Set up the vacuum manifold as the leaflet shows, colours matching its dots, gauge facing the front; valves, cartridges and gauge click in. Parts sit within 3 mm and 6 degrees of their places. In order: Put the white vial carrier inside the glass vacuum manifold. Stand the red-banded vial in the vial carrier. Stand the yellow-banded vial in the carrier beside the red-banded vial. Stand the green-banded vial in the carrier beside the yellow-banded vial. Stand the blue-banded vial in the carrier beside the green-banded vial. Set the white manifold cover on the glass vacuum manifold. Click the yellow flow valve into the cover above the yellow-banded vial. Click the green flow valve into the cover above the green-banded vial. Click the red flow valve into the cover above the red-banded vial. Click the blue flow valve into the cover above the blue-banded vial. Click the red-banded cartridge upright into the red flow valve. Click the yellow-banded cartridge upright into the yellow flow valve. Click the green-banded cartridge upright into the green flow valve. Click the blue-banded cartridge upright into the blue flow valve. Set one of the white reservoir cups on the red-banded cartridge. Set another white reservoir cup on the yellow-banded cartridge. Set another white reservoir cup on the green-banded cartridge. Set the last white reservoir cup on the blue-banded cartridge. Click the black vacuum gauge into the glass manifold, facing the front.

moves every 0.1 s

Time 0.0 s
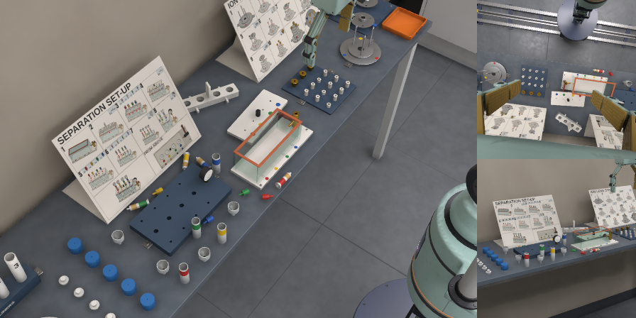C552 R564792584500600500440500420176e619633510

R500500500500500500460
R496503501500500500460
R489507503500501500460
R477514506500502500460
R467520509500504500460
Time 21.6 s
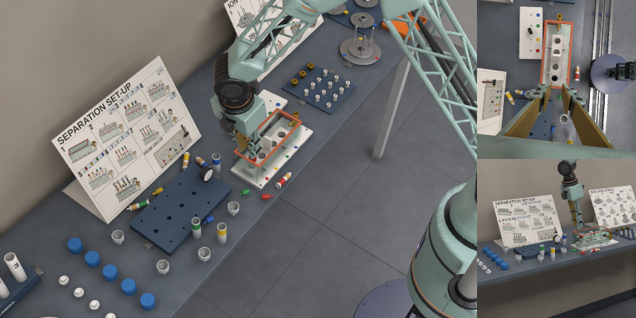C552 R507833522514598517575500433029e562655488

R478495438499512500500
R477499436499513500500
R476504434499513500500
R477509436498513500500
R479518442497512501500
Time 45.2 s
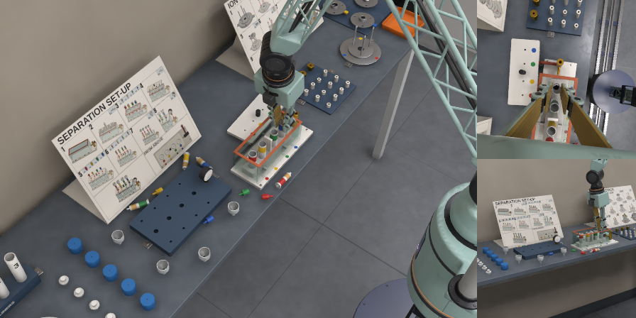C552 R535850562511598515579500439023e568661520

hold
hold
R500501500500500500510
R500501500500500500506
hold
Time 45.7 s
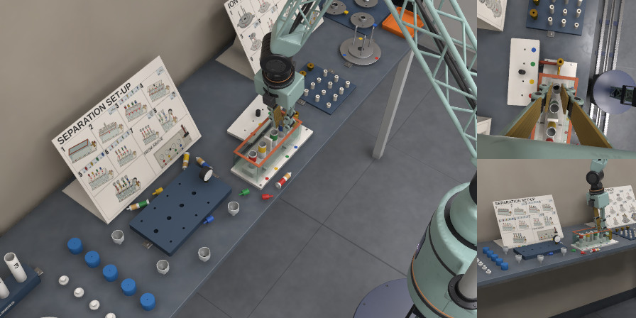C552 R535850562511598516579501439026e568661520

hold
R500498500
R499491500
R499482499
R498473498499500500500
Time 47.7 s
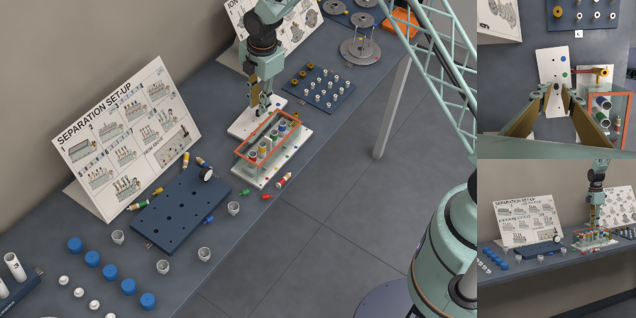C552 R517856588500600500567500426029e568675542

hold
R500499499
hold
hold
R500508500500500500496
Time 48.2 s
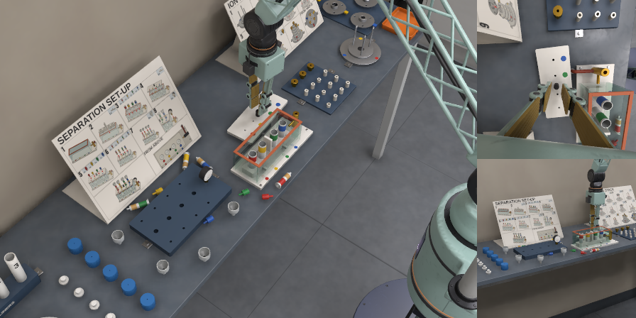C552 R517856587500600500567500426029e568675542

R500516500
R500519500500501499500
R500513500
R500506500
R500503500
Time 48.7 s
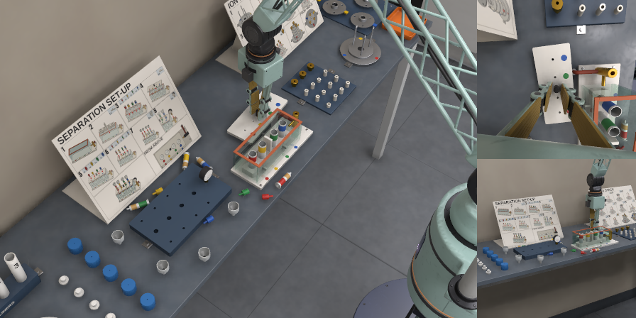C552 R517863587501600500566499425025e565679544

hold
hold
hold
hold
R500500500500500500475
hold
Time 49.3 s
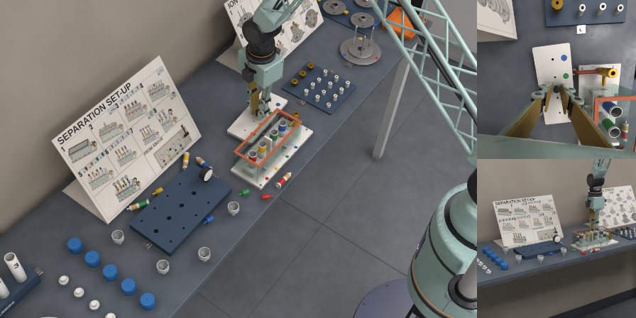C552 R517863587501600500566500425019e565679544

hold
hold
hold
hold
R500495500
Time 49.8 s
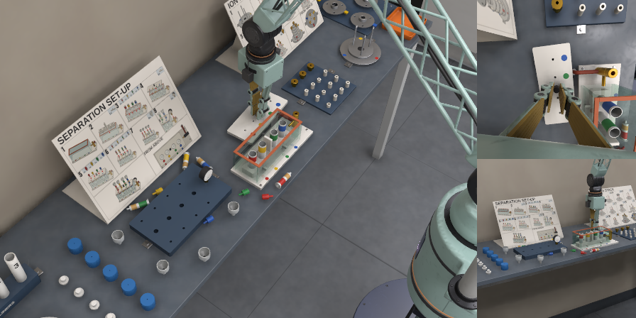C552 R517863587501600500566500425015e565679544

R500487500500500501500
R500477500
R500469500
R500465500
R500465500
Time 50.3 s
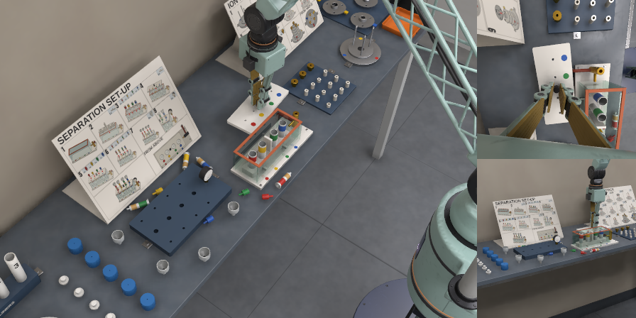C552 R517849587499600500566501425015e570672540

R500466500
R500466498
R501470491
R503479479500501500500
R506489464500502499500
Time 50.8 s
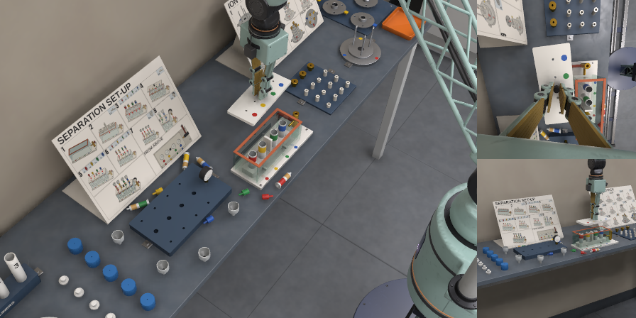C552 R518836583499600500566501425015e576662532

R509495451500503499500
R510498444499503499500
R509500445499503500500
R508501452
R507501460497501499500
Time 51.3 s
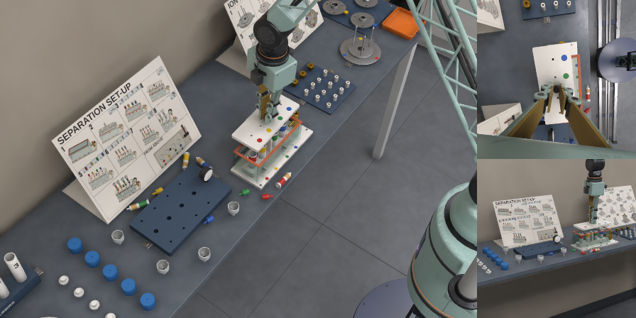C552 R523835555499600502562503422015e578653516

R505501470497501499500
R503501480
R502500489
hold
hold
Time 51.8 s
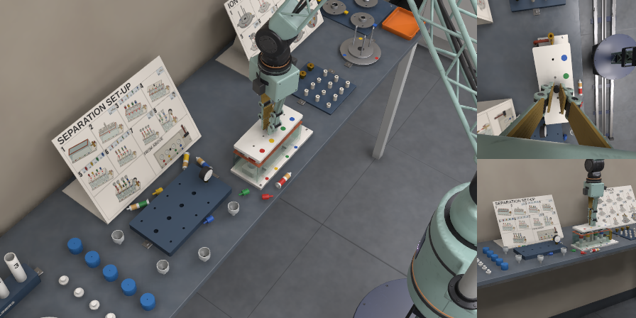C552 R524835547500600500561500421015e578652512

hold
R500503500500501500500
R500506500
R500508500
R500508500500500499500
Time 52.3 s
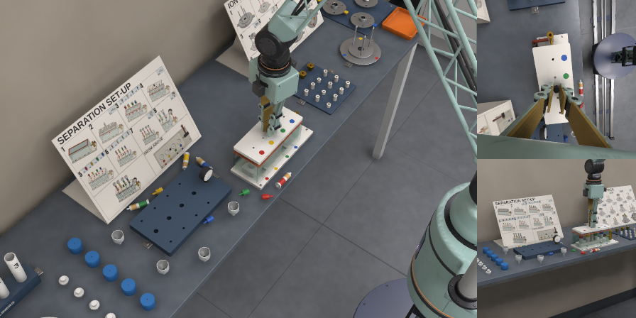C552 R524838548500600500561500421015e576653513

R500507500
R499507500
hold
R500501500
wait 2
R500501500500500500510
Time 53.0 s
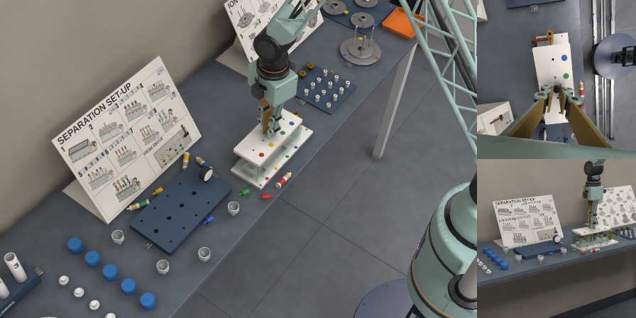C552 R524840548501600500561500421015e574655514

R500501500500500500509
hold
hold
R500495500
R500487500
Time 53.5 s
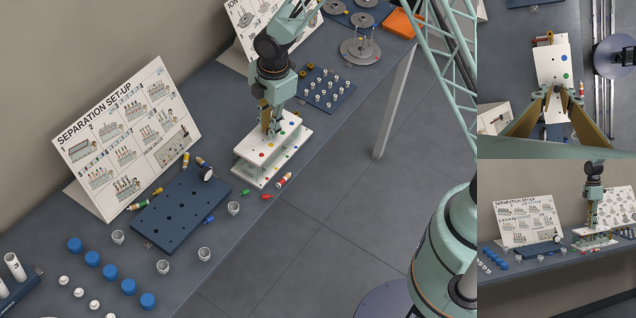C552 R524839548501600500561500421024e575654514

R500476500500501500500
R500468500500503500500
R493466497500505500500
R482472492500507500500
R466481487500511500500
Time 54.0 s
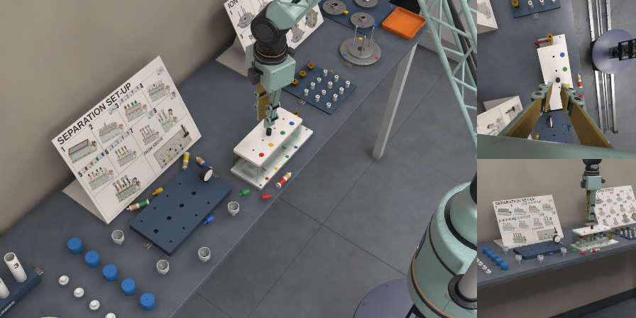C552 R519824546500600500554500416024e582647508

R453487481499516499500
R443492476499520500500
R437496474500523500500
R436498473500525501500
R436500473500527501500
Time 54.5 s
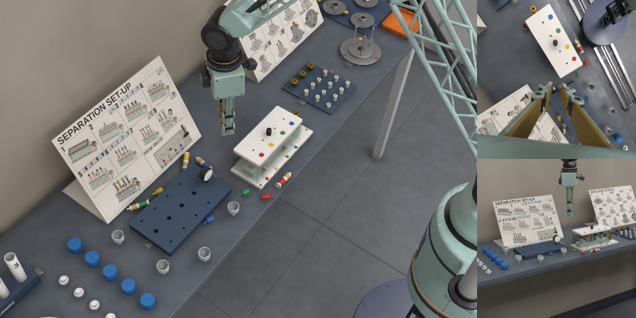C552 R489821533502600501517500401024e568654500

R437503474500528502500
R437507474500528503500
R440516475499528503500
R443526476499528503500
R448537479500527502500
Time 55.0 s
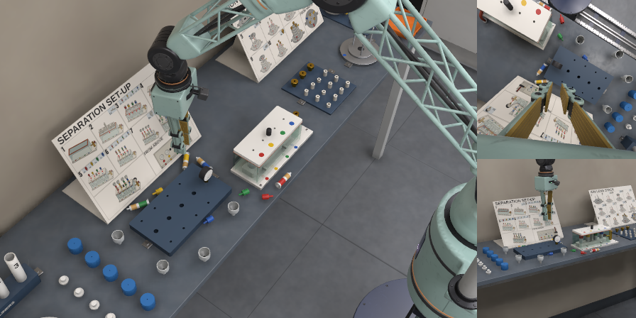C552 R458828521502600500467501406024e548668494

R455548482500526502500
R464554486500523503500
R472556488500519504500
R478550491500515504500
R483542494500511503500
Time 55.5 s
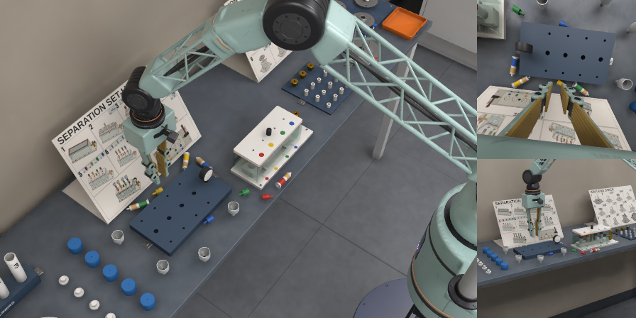C552 R442854515502600500436501423024e528690493

R488531496500508503500
R492521496500505502500
R496512498
hold
R500501500
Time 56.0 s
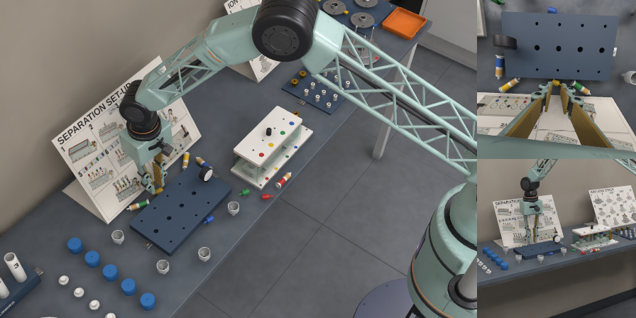C552 R440861513501600500432501427024e523697493

hold
hold
hold
R500500500500500501516
R500500500
hold
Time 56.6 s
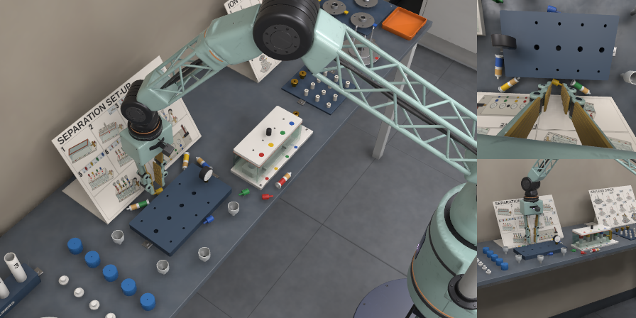C552 R439862513500600500432500427034e524697493

hold
R500501500
R500506500500501500500
R500512500500502500500
R500514500
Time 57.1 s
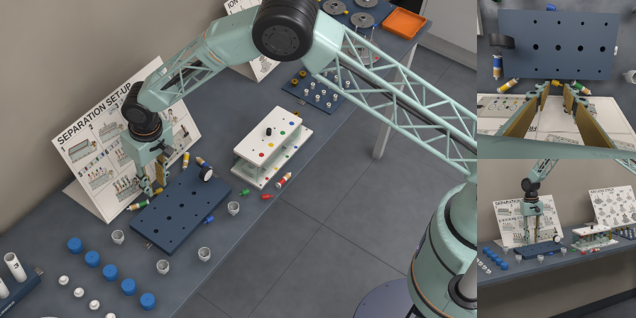C552 R439864513500600500431500428040e523698493

R500511500
R500506500
hold
hold
hold
R500500500500500500490
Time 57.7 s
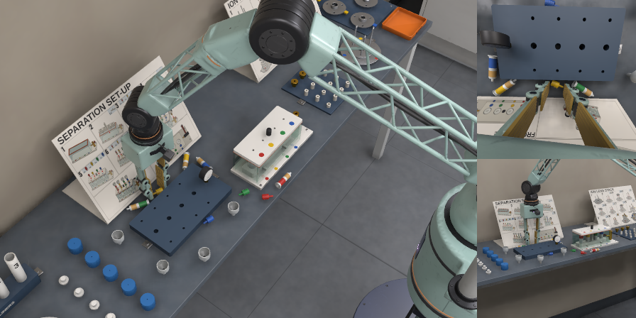C552 R439867513500600500430500428040e522700493

hold
hold
hold
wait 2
R500499500
R500493500
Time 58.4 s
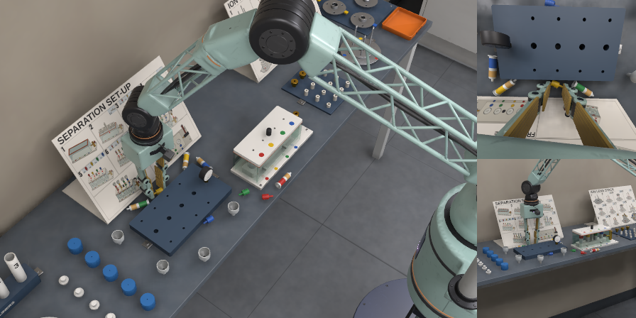C552 R439867513500600500430500428033e522700493

R500484500
R501475501
R503472503500498499500
R511477510500497499500
R520487518500495499500
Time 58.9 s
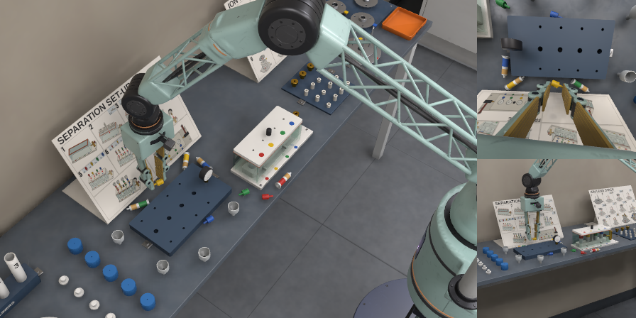C552 R441856515500600501432500427033e527692493

R531495529499492500500
R539499537499490500500
R544502542500488499500
R547504543500486499500
R546506542501486498500
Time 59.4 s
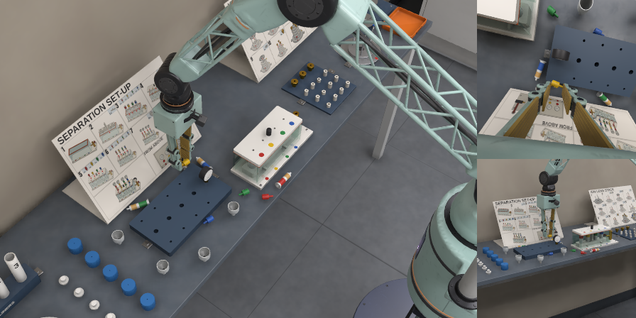C552 R461855533498600499447499415033e537684506

R543507540501488498500
R536509534501490498500
R530512528501492498500
R520516518501495499500
R511520510501497499500
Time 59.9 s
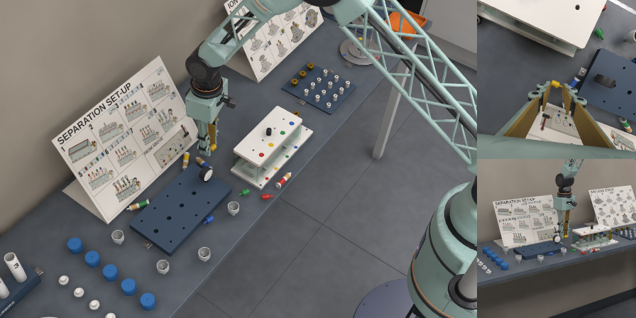C552 R479861549499600499462499407033e544682518

R504520504501498499500
R501514501
R500506500
R500502500
hold
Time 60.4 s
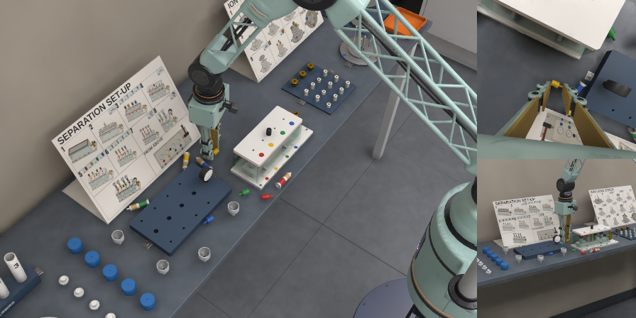C552 R480867550500600500464500407033e541686519

hold
R500500500500500500510
R500500500500500500508
hold
hold
R500496500
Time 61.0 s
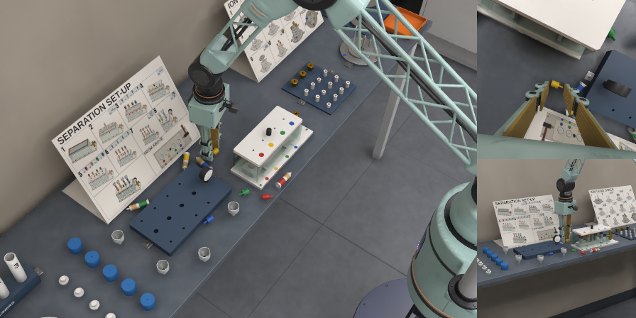C552 R480867550500600500464500407041e541686519

R500488500
R500482500500498500500
R500483500500495500500
R500488500500489501500
R501493500499482501500
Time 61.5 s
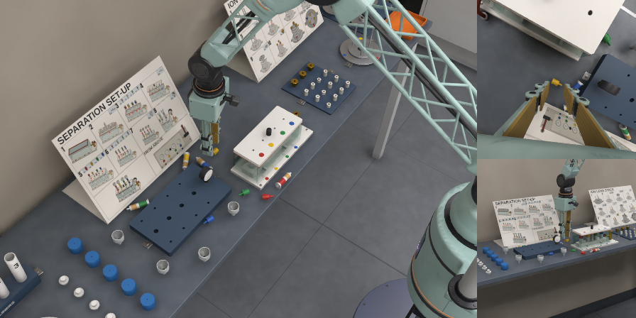C552 R480860550499600500471500404041e544681518

R503496501499475502500
R504499503499471502500
R505501503499468503500
R504502502499467503500
R504502502499467503500
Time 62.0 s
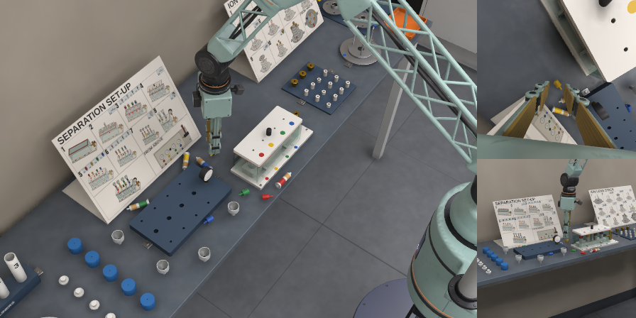C552 R482860551495600497524498403041e547680520

R504502502499468503500
R504503502499469502500
R504503502499472502500
R504502501499476502500
R504502502500480502500
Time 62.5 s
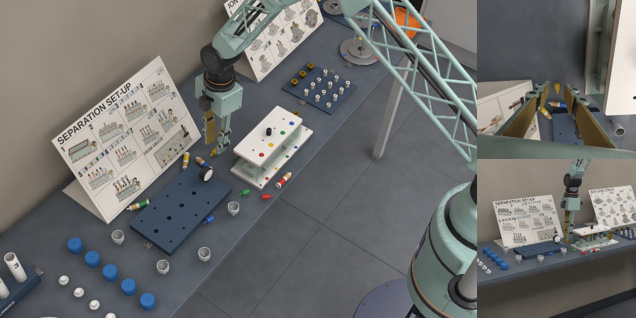C552 R484861552494600493569499428041e549681524

R503502501500485501500
R502502501500490501500
R501500501500494500500
hold
R500500500
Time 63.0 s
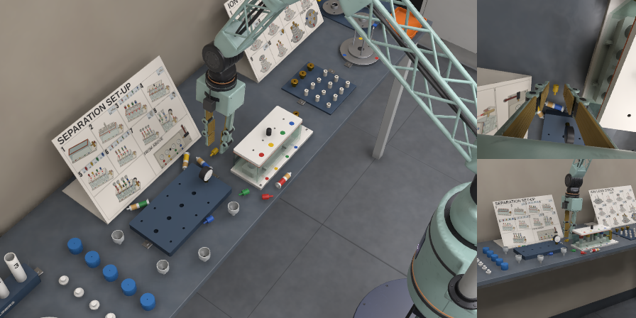C552 R485861553494599492581500441041e549681525

hold
hold
hold
R499506501500500500484
R499513501
R499515501
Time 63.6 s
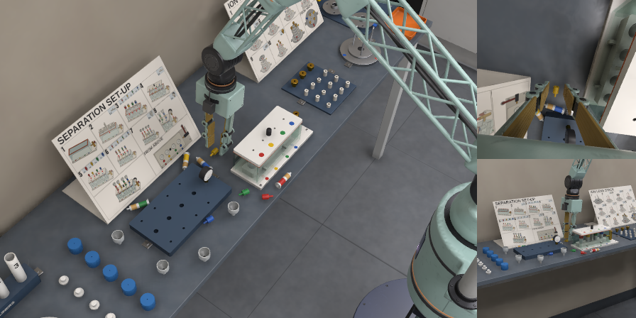C552 R485865553494599492581499441037e548683525

R499512500
hold
R500502500
hold
hold
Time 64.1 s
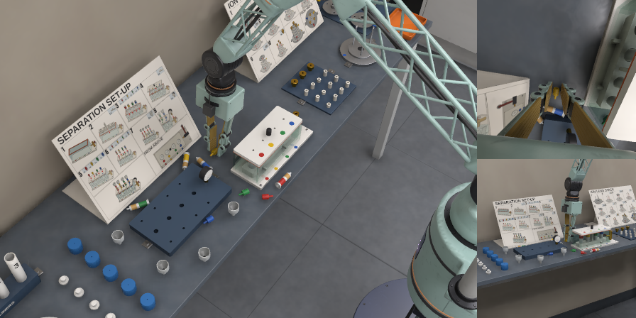C552 R484867553494599492581500441025e546685526

hold
hold
R500500500500500500475
hold
hold
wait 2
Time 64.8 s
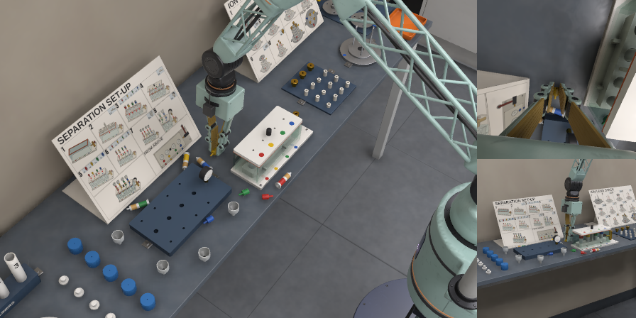C552 R484867553494599492581500441015e546685526

hold
hold
hold
R500496500
R500488500501500500500
R501479499506499498500
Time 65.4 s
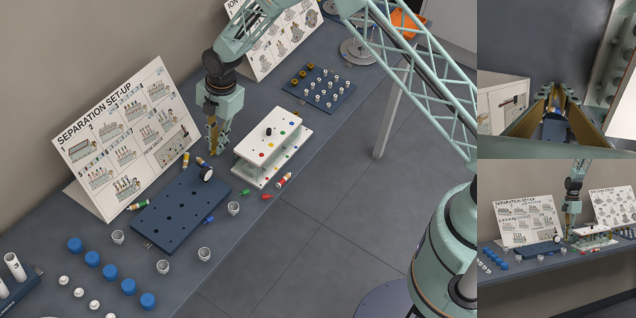C552 R484865553494600492581500441014e547683525

R502472499512497495500
R503471498516496492500
R505472498518496491500
R505475498519495492500
R506475497521495492500
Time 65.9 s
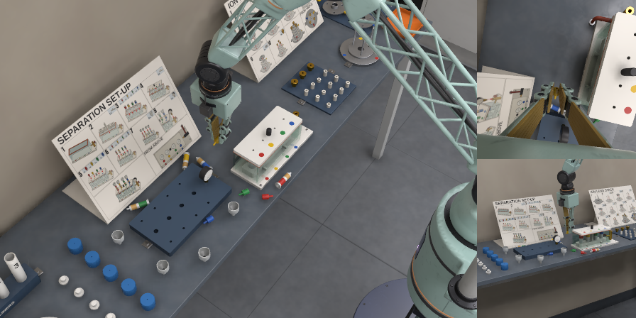C552 R486852552502599513584505446014e548673509

R506475497522495491500
R507475497523495490500
R511475496526494489500
R516475494530493488500
R521477490532492487500
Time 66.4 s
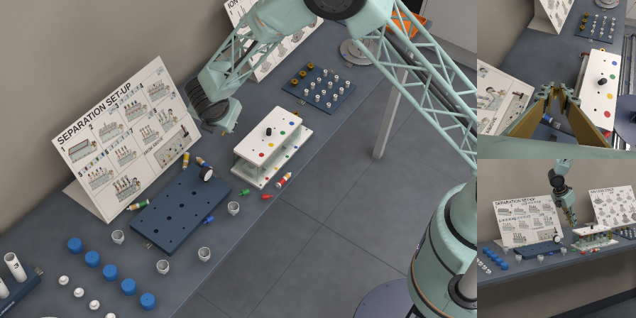C552 R493838550514583554591510460014e545670489

R524483488533492486500
R528490486534492486500
R530495485534493487500
R531499485532493488500
R531502485528494489500
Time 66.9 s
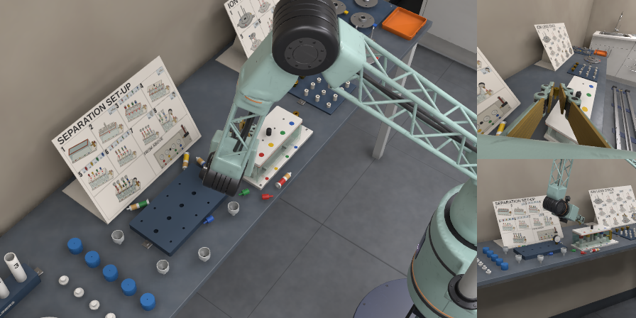C552 R507833543516540590598507480014e528686466

R528505486523496491500
R524507488518498492500
R518508491513499494500
R512507494509500497500
R507504497504500499500
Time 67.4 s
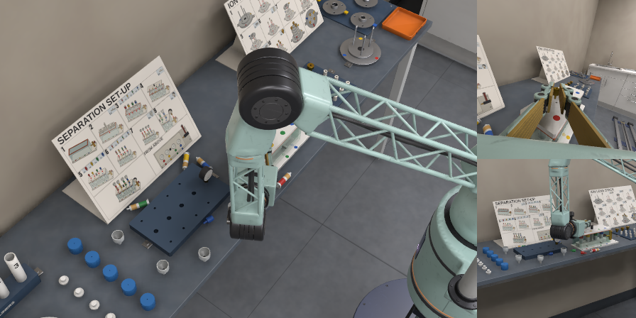C552 R518836538512511599599501487014e513708455

hold
hold
hold
hold
hold
R500501500
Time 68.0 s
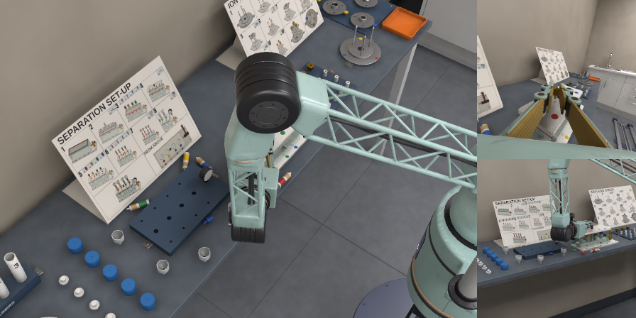C552 R519836537513511599599501487014e513709454

hold
hold
hold
R501502499501500499500
R501504499502500498500
R500506499
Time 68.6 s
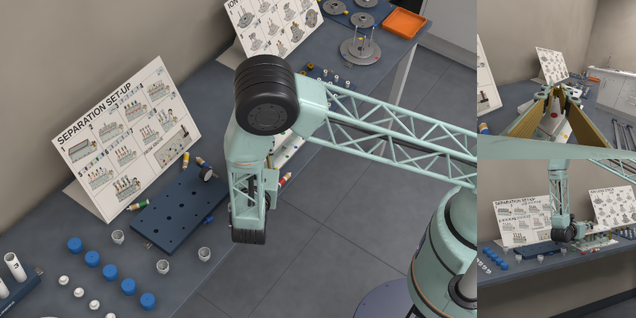C552 R519837537513510599599499487014e512711454

R499506500
R500506500
R500505500
R500503500
hold
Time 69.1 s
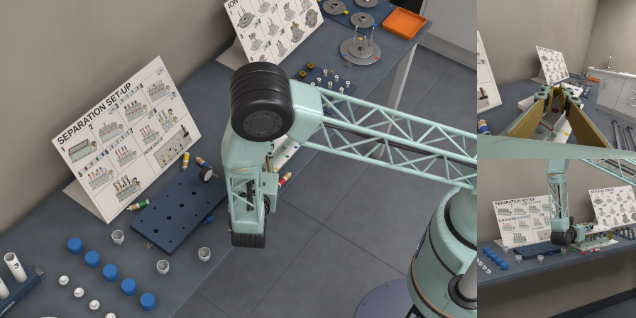C552 R519840537513508599599499487014e510714454

hold
hold
hold
R500503500
R500506500
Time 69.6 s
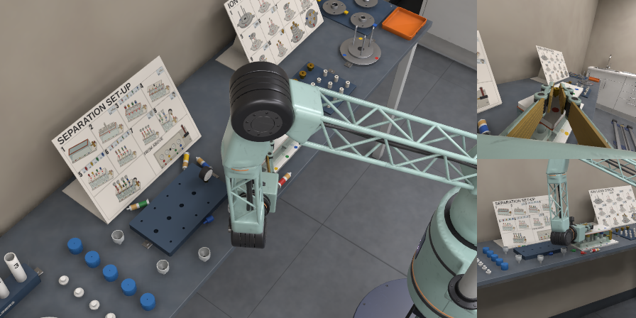C552 R519840537513509599599499487014e510714454

R500508500
R500508500
R500509500
R500512500
R500513500
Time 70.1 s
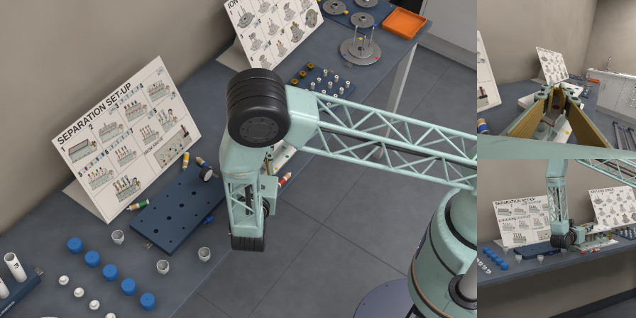C552 R519841537513506599599499487014e508718454

R500514500497500500500
hold
R500512501
R500508501
R500505501
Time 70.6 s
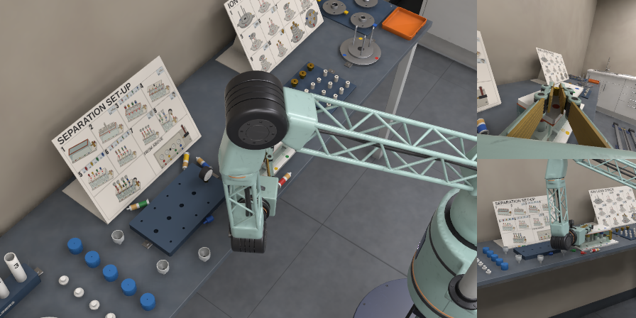C552 R519842537513505599599499487014e508720454

R500502501
R500501500
R500500500
hold
hold
